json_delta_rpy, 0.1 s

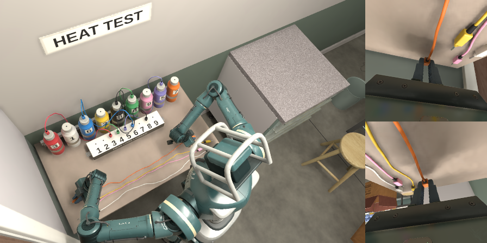R 304 -227 39, -15 -60 -79, 97 -23 0, 13. L 463 438 39, 15 61 -78, -97 24 0, 13. Base. Camera 47 435 1545, 21 -41 -89, -71 -69 15

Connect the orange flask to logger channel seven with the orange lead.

{"right": {"position": {"x": 8.6, "y": -1.7, "z": 20.6}, "rotation": {"roll": 3.3, "pitch": -1.2, "yaw": -4.3}, "grip": 0.00}, "left": {"position": {"x": 6.7, "y": -8.5, "z": 21.4}, "rotation": {"roll": -3.4, "pitch": 0.5, "yaw": 3.3}, "grip": 0.00}}
